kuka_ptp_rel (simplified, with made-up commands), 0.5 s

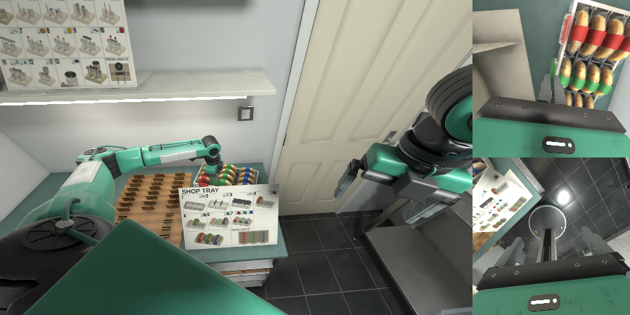R joints 108 41 -81 126 -67 98 -92, 403 -131 524, 0 0 -100, 0 -100 0, 110. L joints 53 58 -68 99 69 -82 -35, 556 367 174, 0 1 -100, 96 28 0, 4. Torso joints 873. Base. Head 26 43. Camera 130 38 810, 65 32 -68, 44 -90 0

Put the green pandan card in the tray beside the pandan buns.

R: PTP_REL {A1 0.04, A2 0.03, A3 0.03, A4 0.11, A5 0.05, A6 -0.01, A7 0.09}
L: PTP_REL {A1 -0.83, A2 -5.87, A3 -1.13, A4 -6.46, A5 -2.27, A6 2.06, A7 -1.81}
L: GRIP(0.0)
